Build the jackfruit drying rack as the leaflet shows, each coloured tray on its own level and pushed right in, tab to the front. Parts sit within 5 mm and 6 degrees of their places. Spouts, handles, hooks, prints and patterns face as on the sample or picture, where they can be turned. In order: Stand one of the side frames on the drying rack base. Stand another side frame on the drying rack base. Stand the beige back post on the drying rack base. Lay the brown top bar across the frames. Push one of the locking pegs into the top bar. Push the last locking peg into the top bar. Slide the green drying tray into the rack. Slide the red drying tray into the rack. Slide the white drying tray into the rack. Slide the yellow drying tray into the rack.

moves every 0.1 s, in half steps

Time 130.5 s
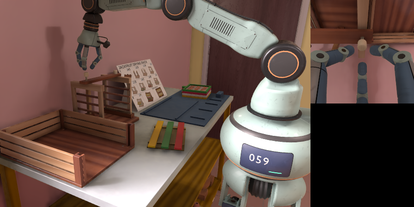C517 R427538503478597507418485445032t500476646i521512647m479512647e522480467

R500526500
R500526500
R500524500
R500520500
R500512500498500500500
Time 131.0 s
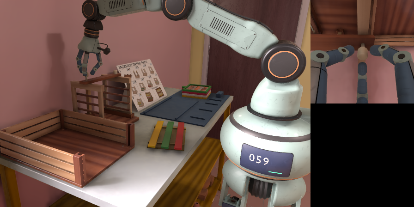C517 R427544503478597507418485445032t500476646i521512647m479512647e522480466

hold
R500502500
Rt500504500i496497500m505497500
hold
Rt500504501i495497500m505497500
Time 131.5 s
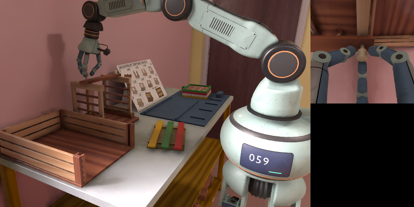C517 R427544503478597506418485445025t500479646i518510647m483510647e521480467

Rt500504501i495498500m505497500
Rt500505500i495498500m505497500
Rt500506500i495497500m505497500
Rt500506499i499499499m501499499
Rt500503498i495497497m506497497
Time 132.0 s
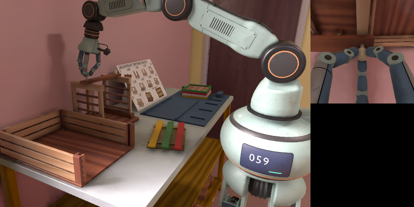C517 R427544503478597506418485445017t500484647i514508647m486508648e521480467

Rt500508495i488493493m513492492
Rt500513493i481489489m520488488
Rt500515492i480489488m520488487
hold
Rm519489488
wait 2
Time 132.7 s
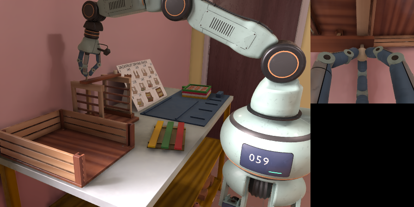C517 R427545503478597506418485445013t500485646i513507646m488507646e521480467

R500502498504500497500
R500506498508500497500
R497510496506500497500
R497518496504500497500
R498526498
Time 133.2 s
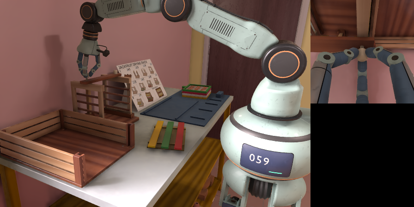C517 R427546503480597511418489445013t500485646i513507646m488507646e521481465

R500528500
R500526500
R500520500
R500514500
hold
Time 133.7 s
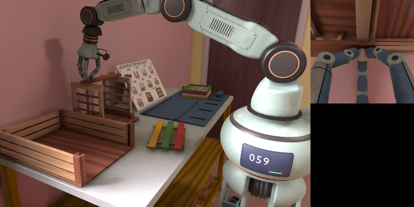C517 R427549503480597511418489445013t500485646i513507646m488507646e520481465

hold
R500508500
R500506500
R500504500
R500502500t500511495i485492492m515491492
Rt500504499i495497498m505497498
R500500500t500499500i501501500m499500500
Rt500497500i503502500m497502500
Rt500495499i504502499m496502499
Rt500492500i507504500m492504499
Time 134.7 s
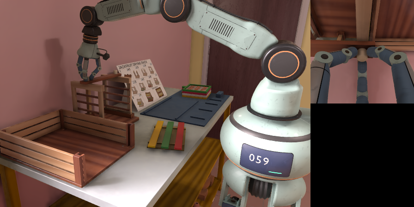C517 R427549503480597510417489445022t500481646i516509646m484509647e520481465

Rt500494500
Rm496502500
Rt500498501
Rt500499501
R500498500t500500501
R500496500
R498494500
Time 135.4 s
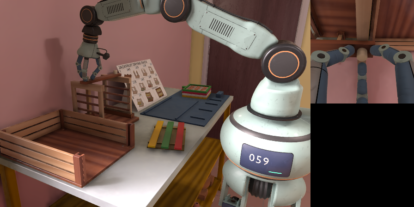C517 R427549503480597510417489445032t500476647i521512646m479512646e520481465

R498492500
R500490500
R500486500
R500484500
R500486500
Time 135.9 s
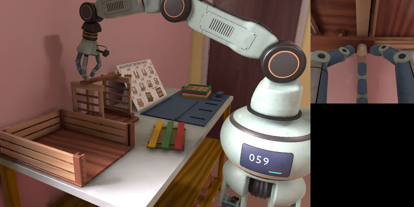C517 R427545503480597510417489445032t500476647i521512646m479512646e520481465

R500488500
hold
hold
hold
B498501502
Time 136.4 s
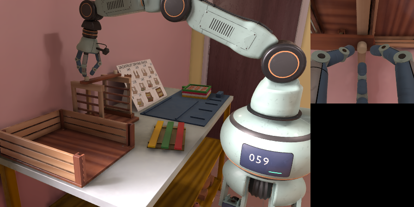C517 R427544503480597511417489445032t500476647i521512646m479512646e521481465

B491502506
B482504513
B472506521
B463508527
B455510533
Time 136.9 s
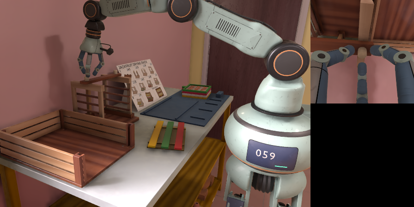C517 R431544501480597509422489439032t500476647i521512646m479512646e526481470

B448511538
B443512542
B439513545
B435513548
B433513550
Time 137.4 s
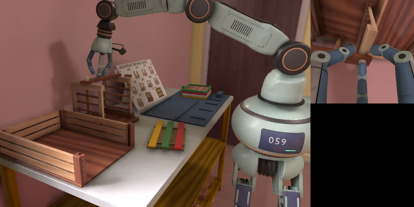C517 R443544499478597506433489426032t500476647i521512646m479512646e541481483

B434513549
B434513549
B437513547
B441512544
B447511539
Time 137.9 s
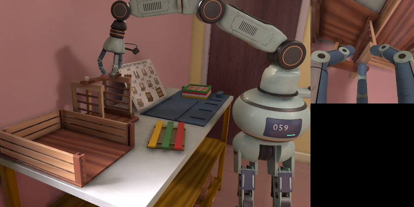C517 R455544499477597501447489416032t500476647i521512646m479512646e554481501

B453510535
B461509530
B468507524
B476506518
B487503510
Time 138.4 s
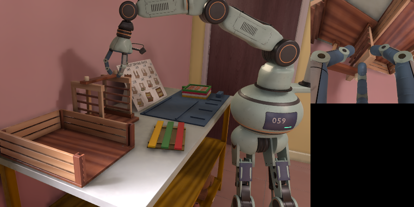C517 R461544500477597499455489411032t500476647i521512646m479512646e560481512

hold
hold
hold
hold
hold
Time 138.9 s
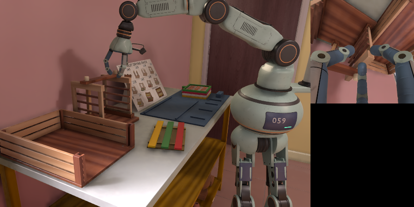C517 R461544499478597499456489411032t500476647i521512646m479512646e561481513

hold
hold
R504496513500506500500t500498499i502501500m498501500
R509490531498512500500t500495499i504502500m496503500
R514486546496520501500t500495500
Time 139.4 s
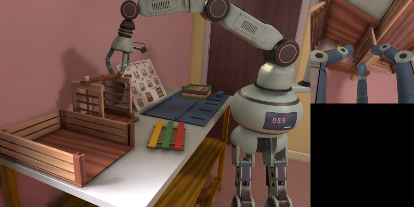C517 R462543504477597500450488414038t500473646i523514647m477513646e562478514

R519490556496528501500
R524496559496534501500
R528500560494536501500
R528502560494538501500
R530502560494538501500
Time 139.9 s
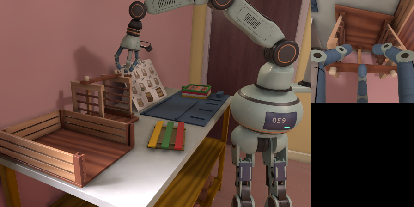C517 R469542520476597502425483436042t500471647i525514647m475515646e568467521

R530504560494538503500
R530506562494538503500
R530508560494536501500
R530508560494536501500
R530508560494536503500
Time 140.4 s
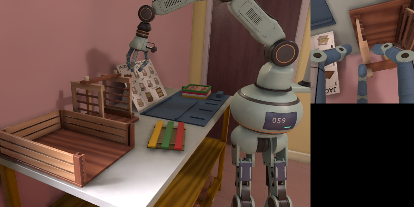C517 R477544537475597505408478467042t500471647i525514647m475515646e575458527

R530510560494538503500
R530508560494538501500
R530510560494538501500
R530510560496538501500
R532510562496538501500
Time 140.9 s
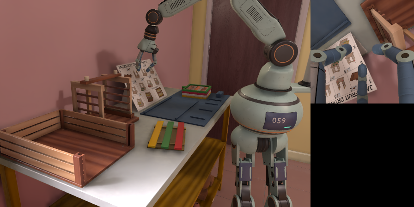C517 R485547553476597508403475502042t500471647i525514647m475515646e579454533

R532512560494536501500
R532512562494536501500
R530512562494536501500
R530512560494538503500
R532512562496538501500
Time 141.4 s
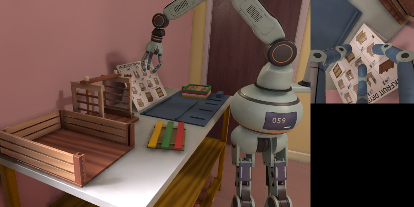C517 R494550570477597510411475537042t500471647i525514647m475515646e583452540

R532512562496538501500
R532514562494538501500
R532514562494538499500
R534516561496538499500
R532514562496538499500
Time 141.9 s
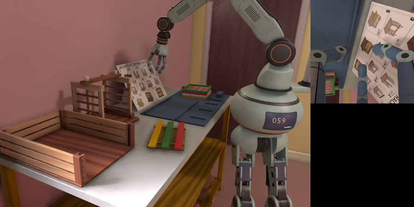C517 R503554587481597513430478567042t500471647i525514647m475515646e584452547

R533514564496538499500
R533514564496536499500
R535516563494536499500
R534516561494536499500
R532516562496538499500
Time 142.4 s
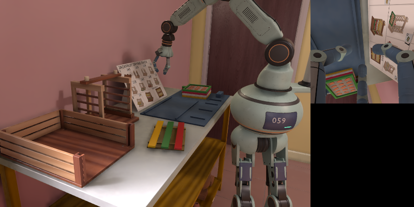C517 R513558605487598513457483589042t500471647i525514647m475515646e585454556

R533516564496538499500
R532516562496536499500
R534516561495534497500
R534518561497534496500
R532518562497536496500
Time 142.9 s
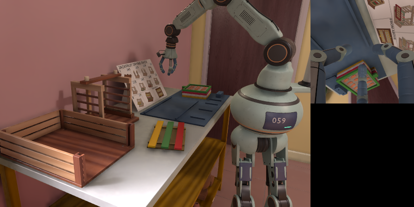C517 R522563622493599512489487599042t500471647i525514647m475515646e586459566

R532518562495536497500
R534518559495534497500
R534518559495532497500
R534520559495532495500
R532520560497532494500
